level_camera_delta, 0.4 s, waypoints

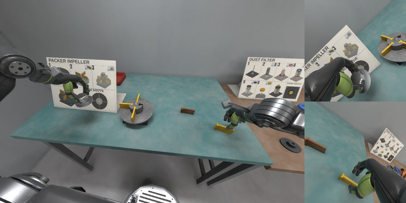R 363 407 283, 0 100 -1, 42 1 91, 35, tips 16 22 124, 24 72 125, 6 72 126, -10 40 66, -21 39 60. L -332 305 366, 0 100 0, -24 0 -97, 39, tips 16 -20 124, 25 -72 125, 6 -74 126, -10 -43 56, -22 -42 51. Base. Head 12 43. Camera 479, 0 68 73, 100 0 0

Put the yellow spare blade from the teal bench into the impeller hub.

R502539502500500500488t499505500i500491500m500495500r500500500l501500499 L500498500500500500485t503457482i497522493m499522492r500501500l500500500 B500500500
